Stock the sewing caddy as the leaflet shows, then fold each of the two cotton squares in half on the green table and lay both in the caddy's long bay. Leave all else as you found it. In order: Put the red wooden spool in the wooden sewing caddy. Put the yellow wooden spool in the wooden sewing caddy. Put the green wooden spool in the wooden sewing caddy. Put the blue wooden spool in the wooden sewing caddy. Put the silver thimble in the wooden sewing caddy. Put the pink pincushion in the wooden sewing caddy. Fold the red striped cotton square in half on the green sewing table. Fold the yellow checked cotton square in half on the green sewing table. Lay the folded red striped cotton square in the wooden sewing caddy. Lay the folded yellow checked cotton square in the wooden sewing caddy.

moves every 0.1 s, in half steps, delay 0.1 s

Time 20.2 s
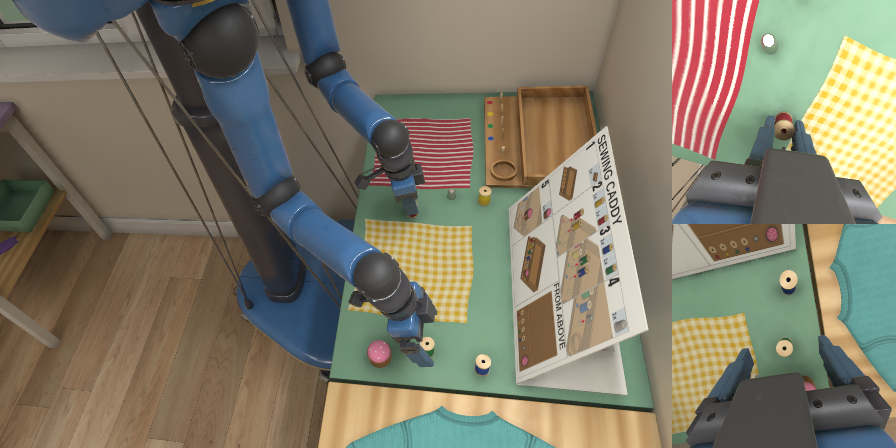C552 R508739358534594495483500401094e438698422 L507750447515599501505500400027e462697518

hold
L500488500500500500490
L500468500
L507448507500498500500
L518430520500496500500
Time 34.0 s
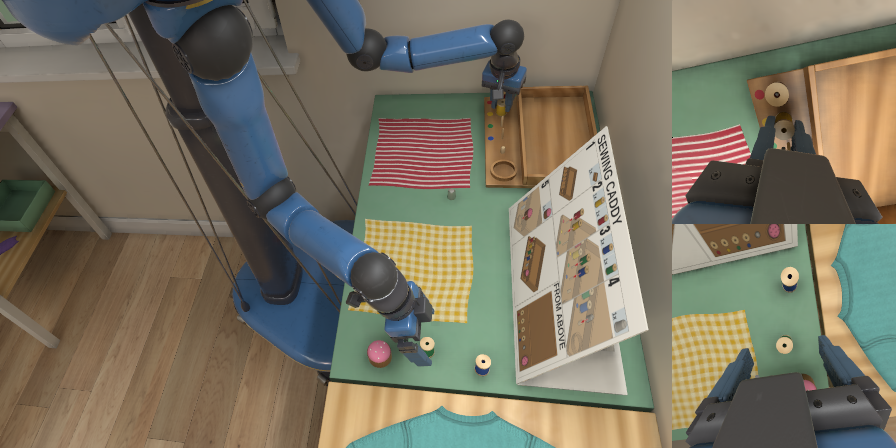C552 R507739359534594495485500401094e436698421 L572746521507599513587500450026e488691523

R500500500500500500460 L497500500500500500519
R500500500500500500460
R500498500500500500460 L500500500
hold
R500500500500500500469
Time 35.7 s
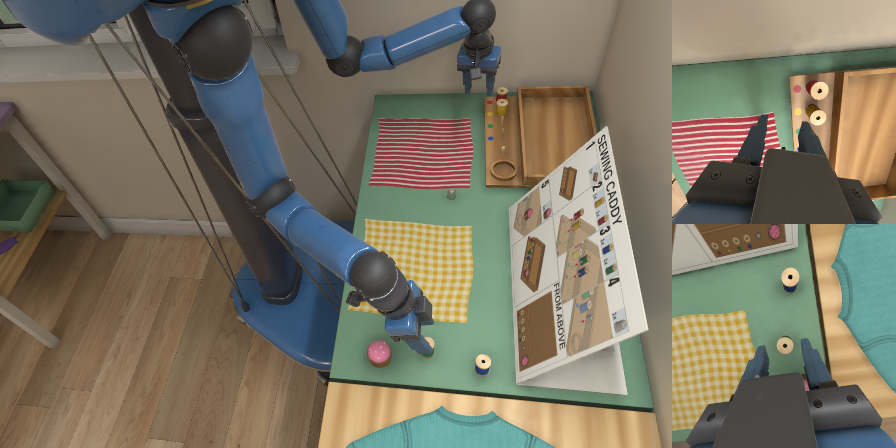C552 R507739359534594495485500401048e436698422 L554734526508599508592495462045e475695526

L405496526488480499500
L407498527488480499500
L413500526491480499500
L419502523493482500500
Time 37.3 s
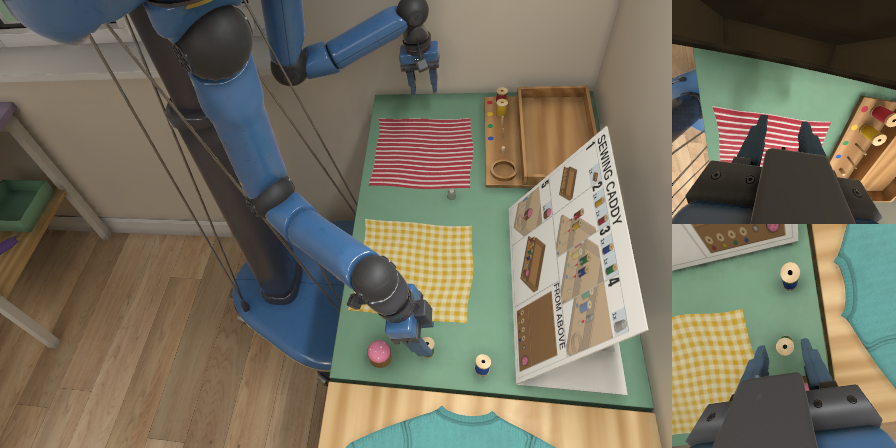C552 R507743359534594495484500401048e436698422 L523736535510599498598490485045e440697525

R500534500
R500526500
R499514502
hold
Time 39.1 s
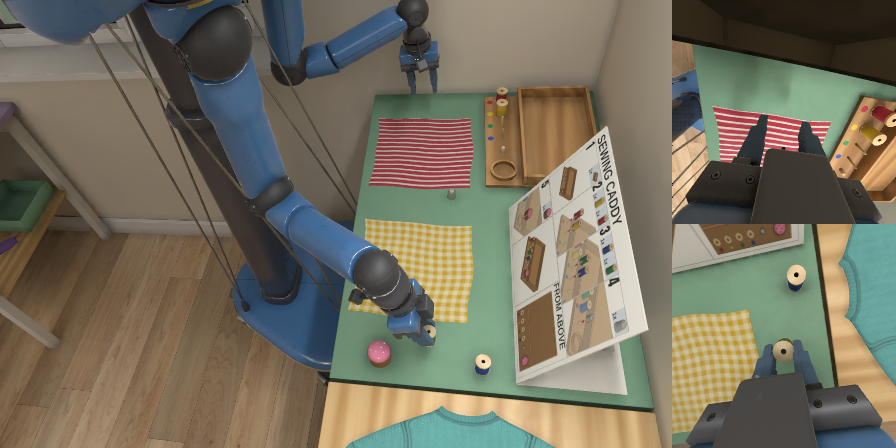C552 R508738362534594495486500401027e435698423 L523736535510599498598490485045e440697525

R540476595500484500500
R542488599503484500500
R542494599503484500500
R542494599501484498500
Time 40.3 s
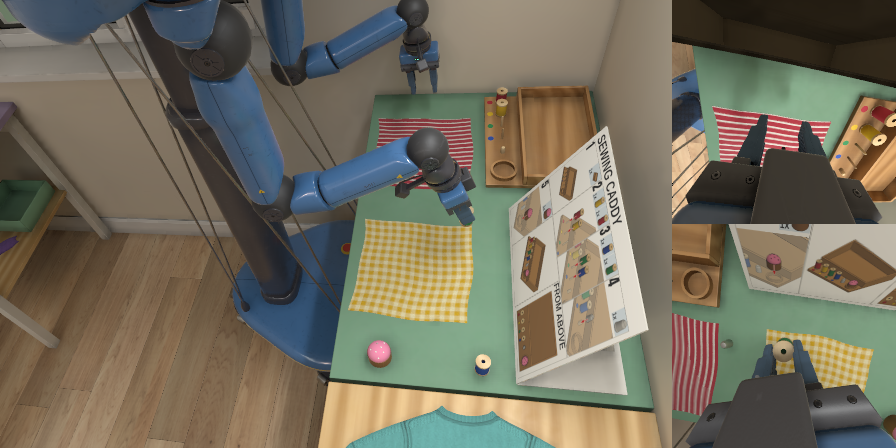C552 R535729426533594506519499402027e439698420 L523736535510599498598490485045e440697525

R544500600500484500500
R544502600501484498500
R544502600503484500500
R541502601503484500500
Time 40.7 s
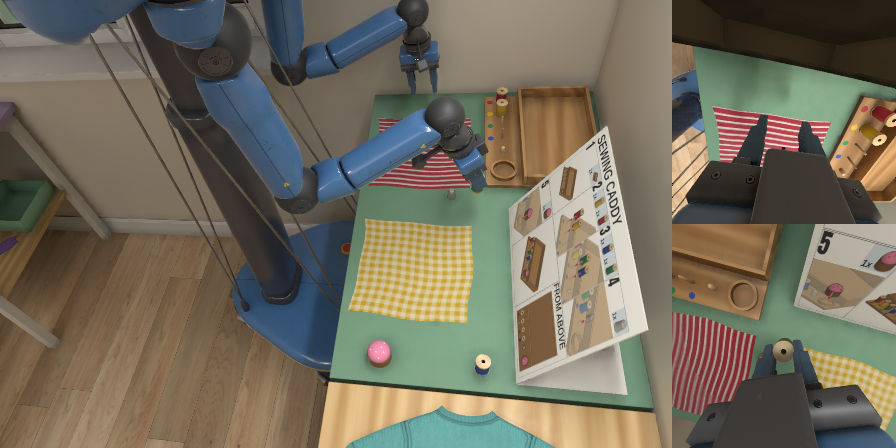C552 R544730448532594510531500405027e451697424 L523736535510599498598490485045e440697525

R541502601500484500500
R542504599500484500500
R544504600501484498500
R544504600501484498500
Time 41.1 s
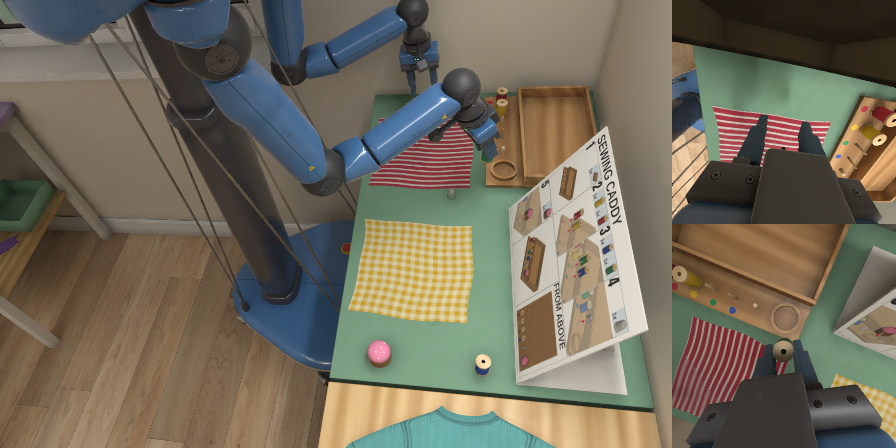C552 R554730470530594514542500409027e464693432 L523736535510599498598490485045e440697525

R542504599502486501500
R541504598502486501500
R541504598501484498500
R540504595501484498500
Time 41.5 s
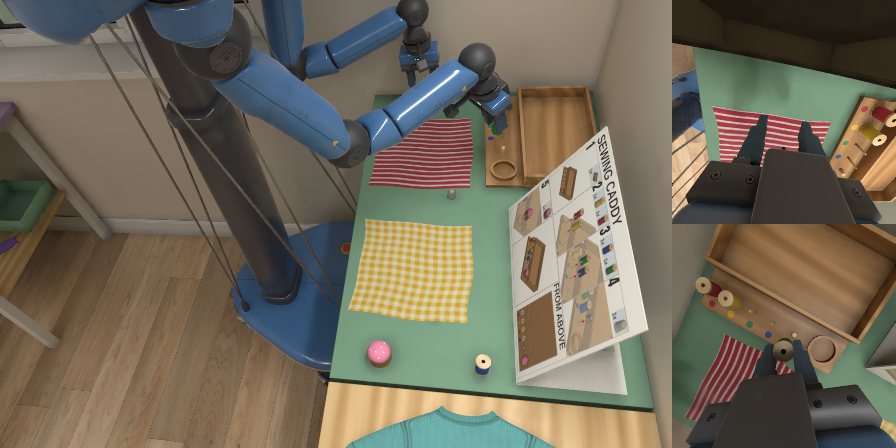C552 R562731489529594517551500414027e477686443 L523736535510599498598490485045e440697525

R532508575500488500500
R522518548500492500500
R510520524501496498500
R503508507
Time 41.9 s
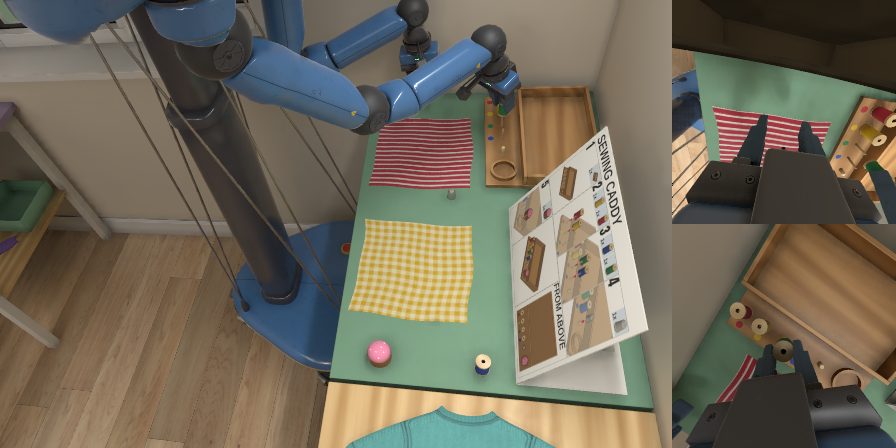C552 R570734509527594520560500420027e487676453 L523737535510599498598490485045e440697525

hold
hold
hold
R498516499
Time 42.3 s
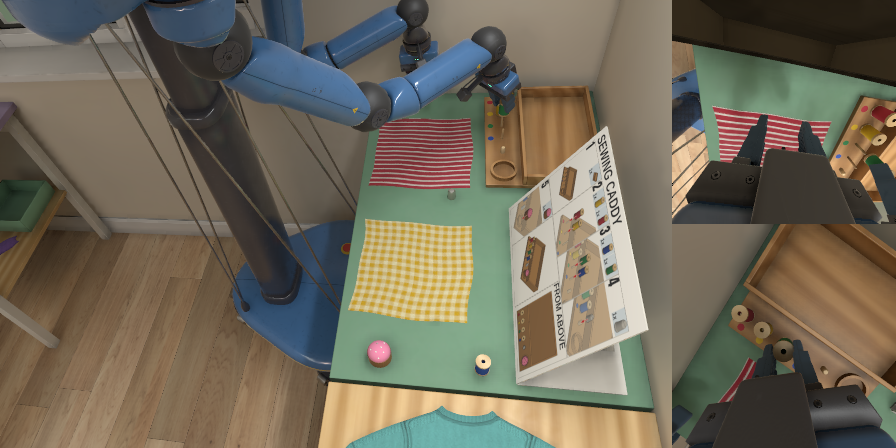C552 R570735510527594521560500420027e487675454 L523736535510599498598490485045e440697525

R497530498
R498534499
R498534499
R500532500
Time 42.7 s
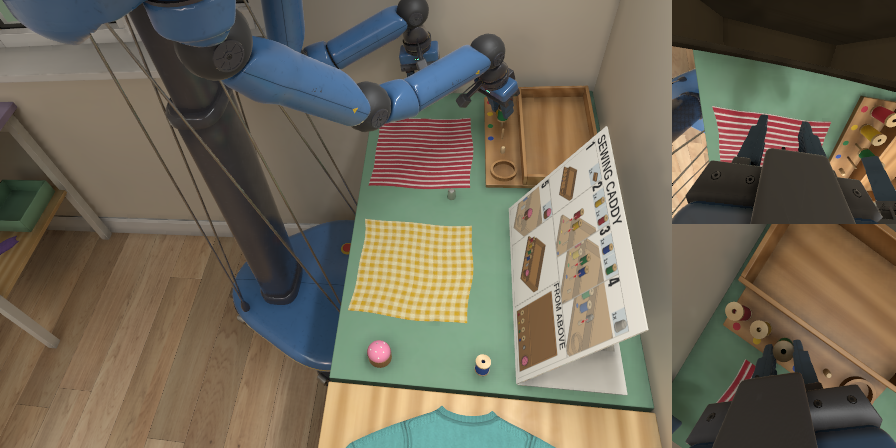C552 R570740510527594521560500420027e488675454 L523736535510599498598490485045e440697525

R500528500
R500516500
hold
hold
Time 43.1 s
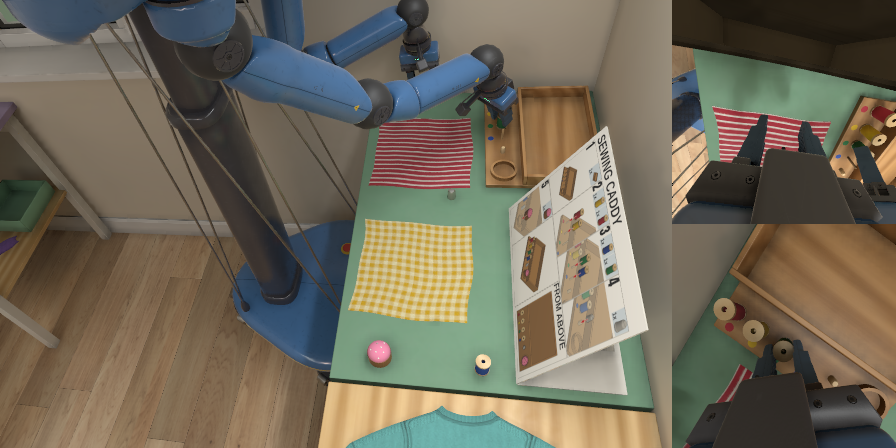C552 R570746510527594521560500420027e488674454 L523736535510599498598490485045e440697525

R498502499500500500521
hold
hold
hold
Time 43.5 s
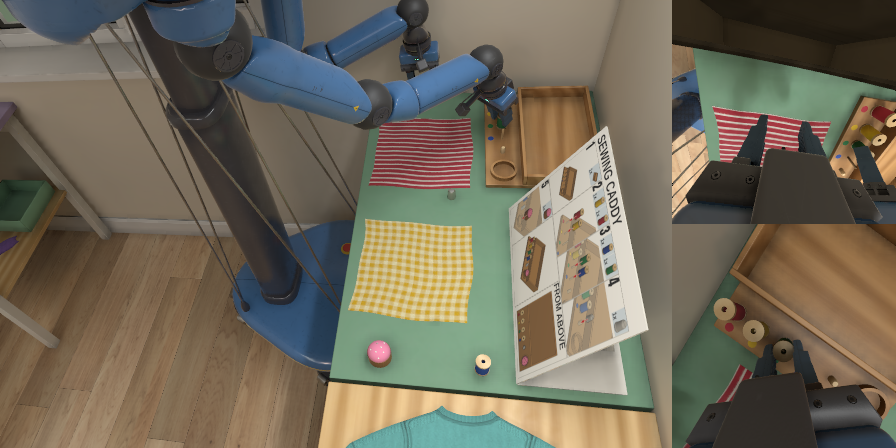C552 R570746510528594521560500420027e488674454 L523736535510599498598490485045e440697525

hold
hold
R500496500
R500478500
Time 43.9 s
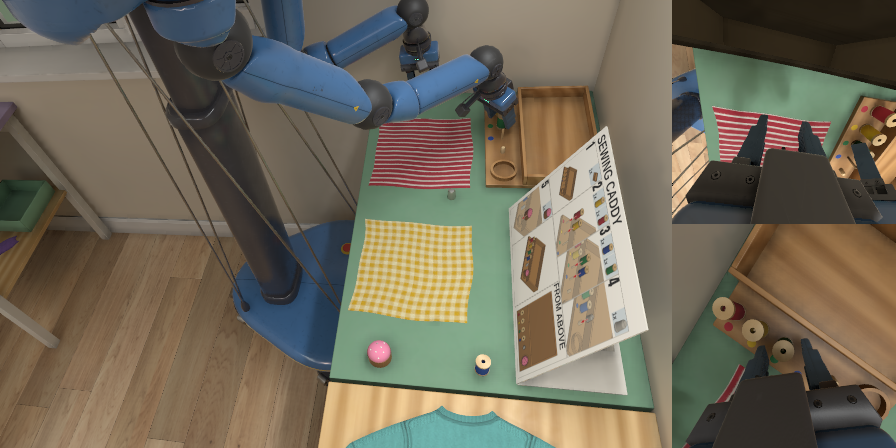C552 R570746509528594521560500420048e488674454 L523736535510599498598490485045e440697525

R499458494
R493452468499500502500
R487460436
R480474412498500503500
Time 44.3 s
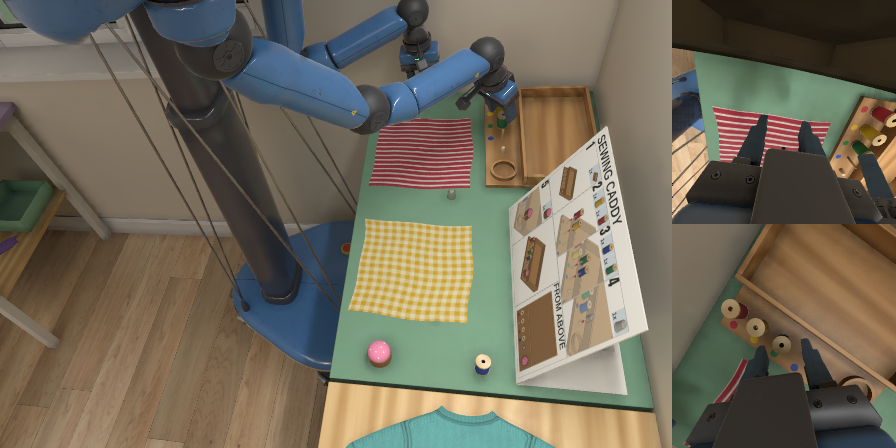C552 R569739507527594520560500420048e486677452 L523737535510599498598490485045e440697525

R475488398
R474494395498500503500
R475496394497500505500
R477496395
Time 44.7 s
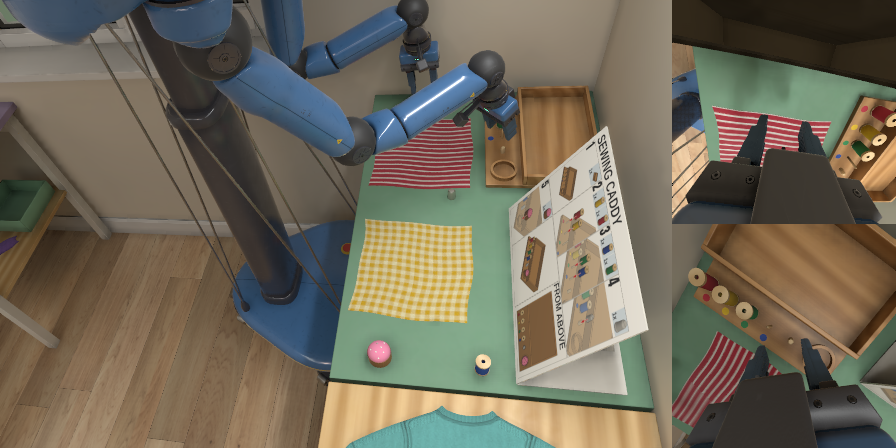C552 R564735486525595519560500420048e477686440 L523736535510599498598490485045e440697525

R477496395498500503500
R474496395497500505500
R474496395
R475496394498500503500
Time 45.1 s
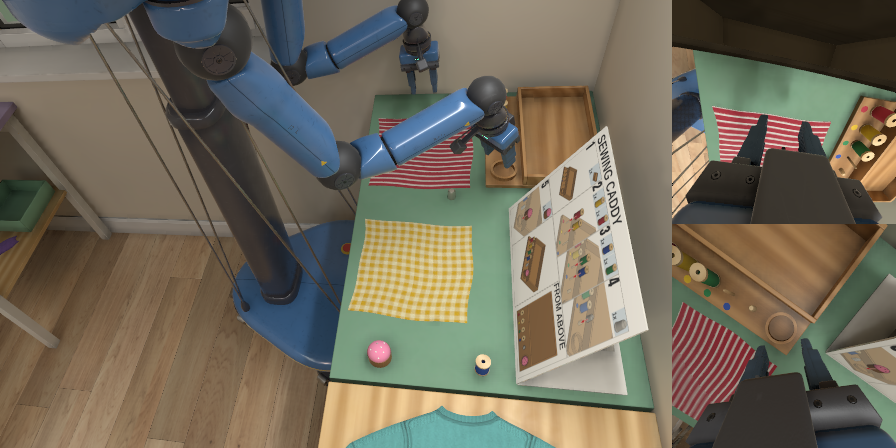C552 R559734462523596518560501420048e470691430 L523736535510599498598490485045e440697525

R477496395498500503500
R476498397495500504500
R474500395
R477498395498500503500
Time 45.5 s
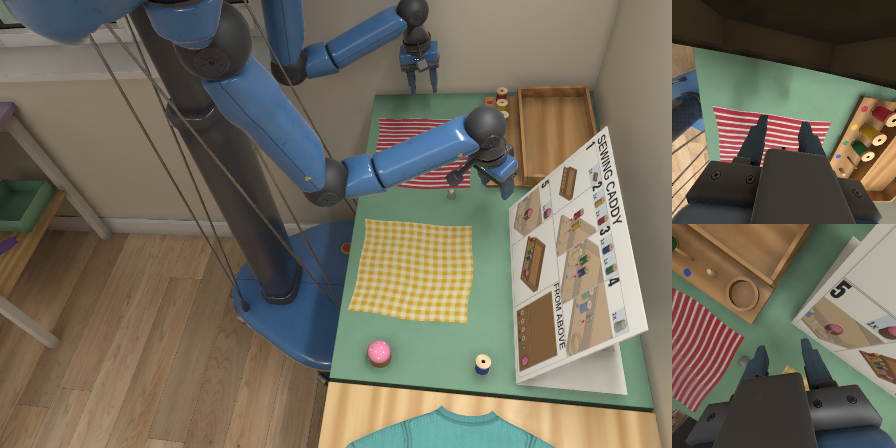C552 R554733442521596517560501420048e464694423 L523736535510599498598490485045e440697525

R477500395498500503500
R476500397497500505500
R476502397
R476502397496500502500
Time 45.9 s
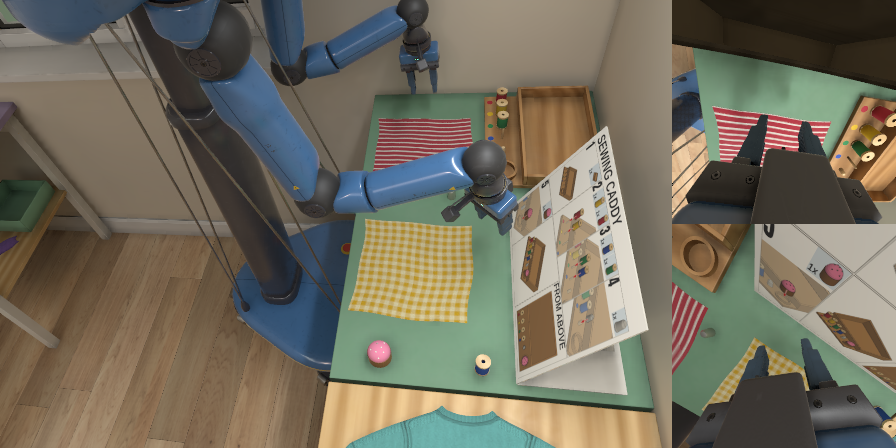C552 R548733416518597515560501420048e460695417 L523736535510599498598490485045e440697525

R474502395495500504500
R474504395
R477504395498500503500
R477504395497500505500
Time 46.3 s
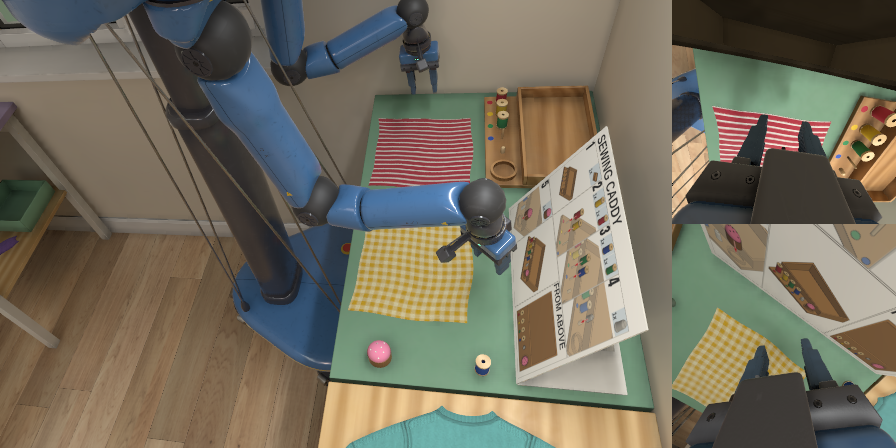C552 R542734393516598513560500420048e460695412 L523736535510599498598490485045e440697525

R477504395
R476504397496500502500
R476504397495500504500
R476504399
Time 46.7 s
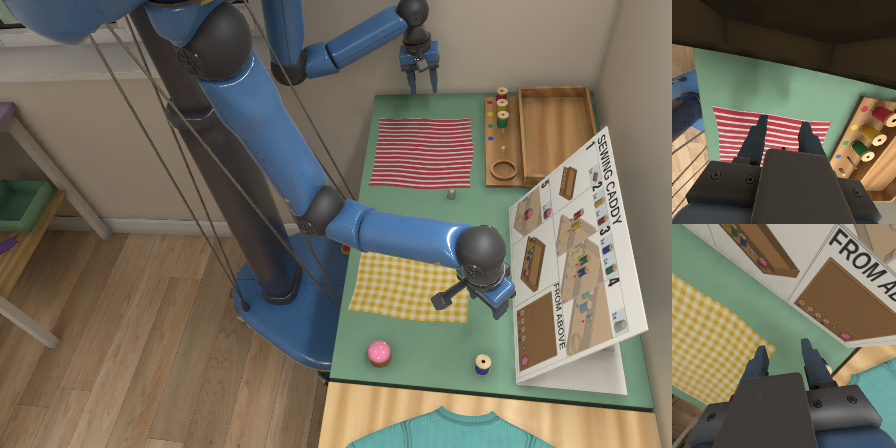C552 R538735372514598512560501420048e462693404 L523736535510599498598490485045e440697525

R479506409498500503500
R485514435
R491520461
R496514485497502500500
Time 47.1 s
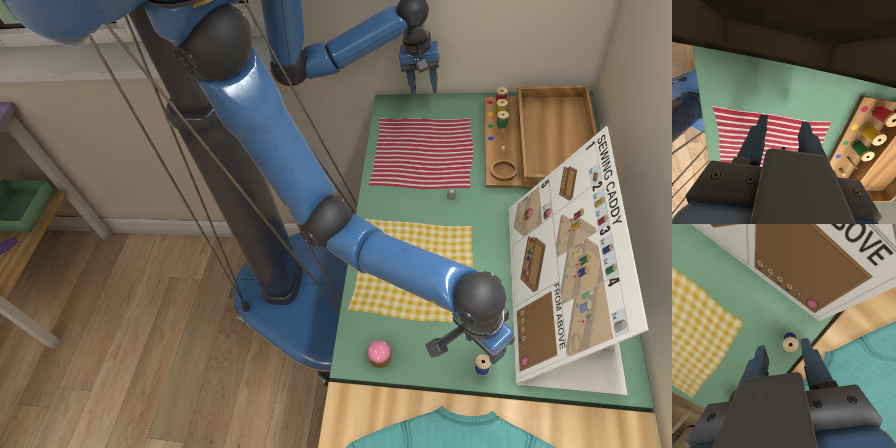C552 R533736351512599510561501420048e466690396 L523736535510599498598490485045e440697525

R500504497
hold
hold
R502512501
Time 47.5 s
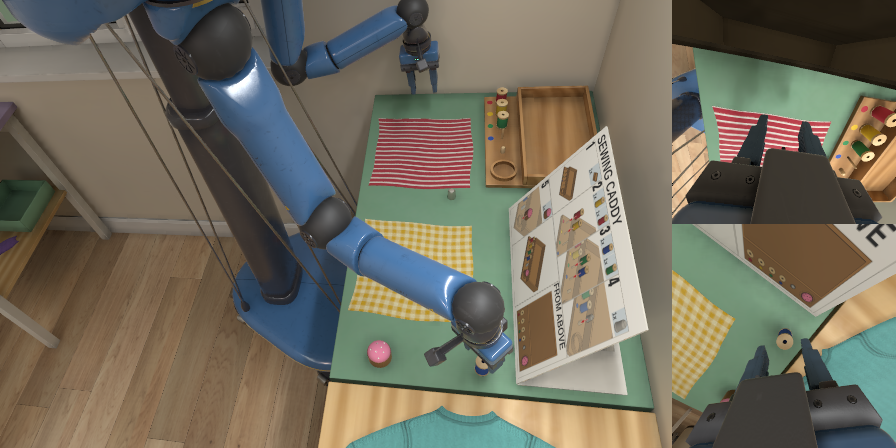C552 R532739348512599509560500420048e465690395 L523736535510599498598490485045e440697525

R503526500500498500500
R502536501
R500536500
R500532500
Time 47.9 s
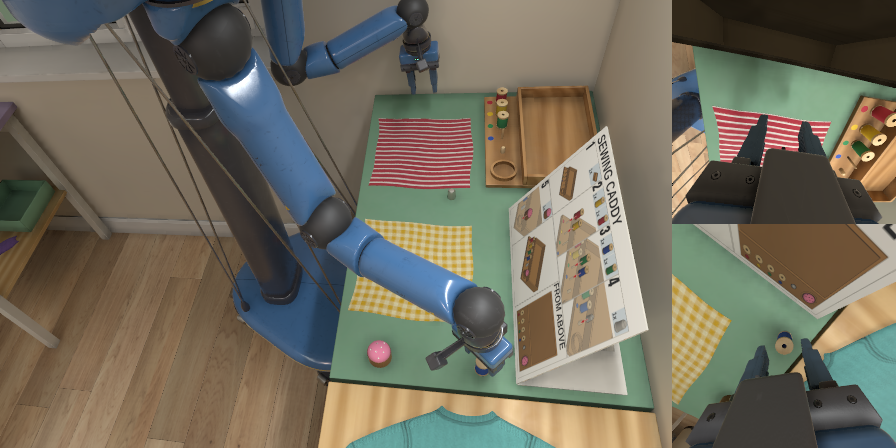C552 R532743348511599509561500421048e465690395 L523736535510599498598490485045e440697525

R500526500
R500514500
hold
hold
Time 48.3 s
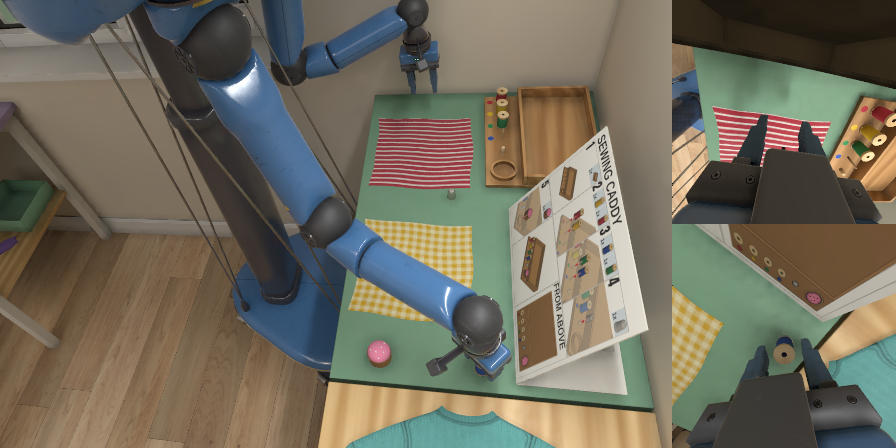C552 R532749348511599509561500421048e465690395 L523736535510599498598490485045e440697525

R500500500500500500473
hold
R500498500
hold
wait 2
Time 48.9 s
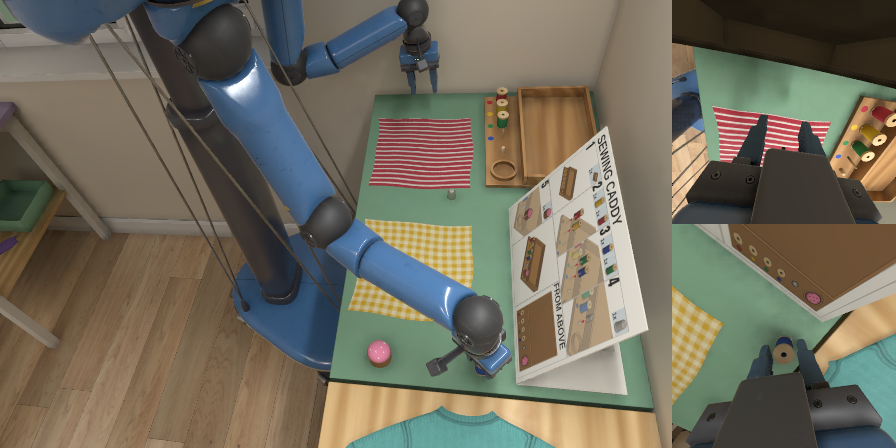C552 R532749348511599509561500421037e465690395 L523736535510599498598490485045e440697525

hold
hold
R500496500
R499478502500500500490
R501454506
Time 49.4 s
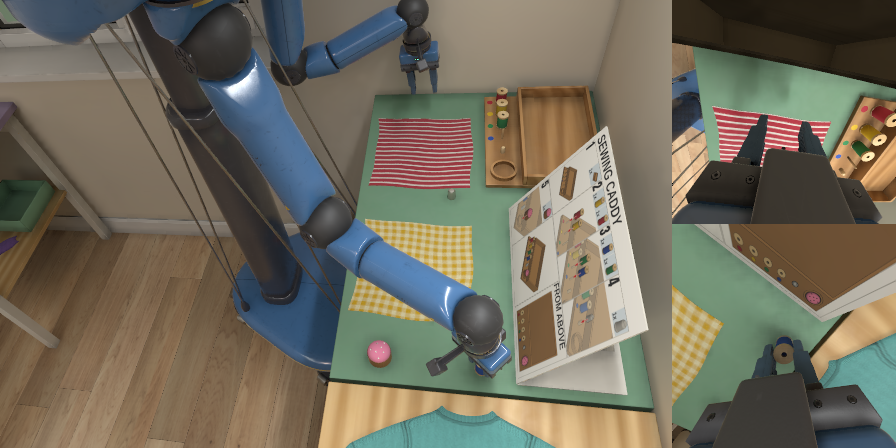C552 R532749348511599509561500421027e465690395 L523736535510599498598490485045e440697525

R505432523
R511424547
R517442576500500500500
R522468597
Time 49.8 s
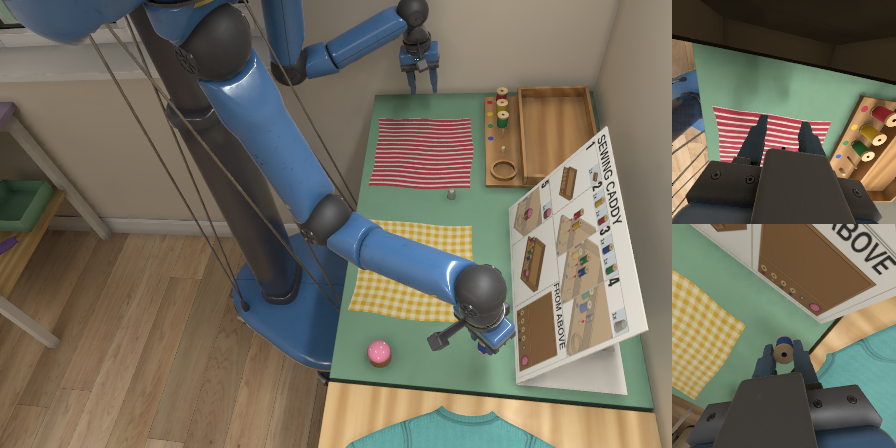C552 R534734355512599508561500420027e465691398 L523736535510599498598490485045e440697525

R525484606
R525492606
R525496606
R526494607
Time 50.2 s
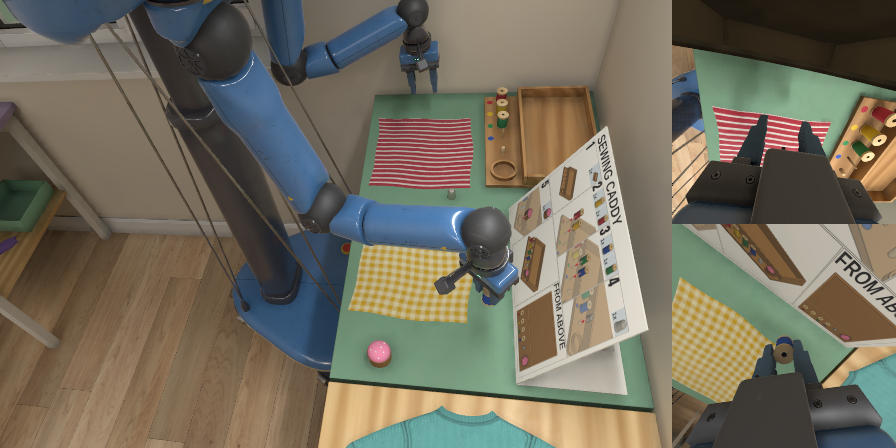C552 R539731378512599508561499421027e463693407 L523736535510599498598490485045e440697525

R525494609
R525496606
R525496606
R525498606
